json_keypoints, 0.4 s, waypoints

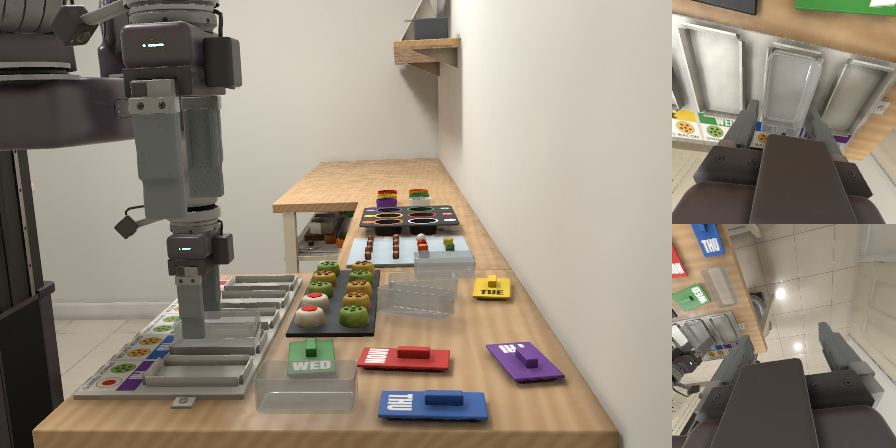R 322 -433 263, 0 0 -100, 0 -100 0, 94. L 220 -96 46, 0 0 -100, 0 -100 0, 69. Base. Camera 487 -948 330, -9 98 -18, 100 9 -4
{"right": {"points": [322.5, -433.5, 382.9, 322.3, -376.3, 263.0, 322.3, -490.3, 262.9]}, "left": {"points": [219.7, -95.4, 165.9, 219.6, -140.4, 46.1, 219.5, -51.4, 45.7]}, "base": [0.0, 0.0, 0.000]}

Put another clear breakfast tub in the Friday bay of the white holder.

{"right": {"points": [332.2, -401.1, 348.1, 332.2, -357.7, 228.2, 332.2, -444.2, 228.0]}, "left": {"points": [234.2, -88.9, 195.4, 232.8, -133.9, 75.6, 235.1, -44.9, 75.3]}, "base": [0.1, 0.0, 0.000]}
